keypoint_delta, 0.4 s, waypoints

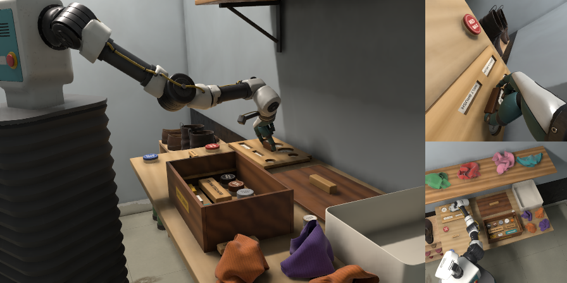R 179 443 1477, 32 94 12, -34 0 94, 45, tips 15 6 124, 15 88 125, 6 43 74, -10 40 66, -22 39 59. Base. Camera 476, -2 27 96, 100 6 0

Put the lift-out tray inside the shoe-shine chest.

R500492500493499517506499483t502537494i503465494m500500495r500501495l501500497 B500500500
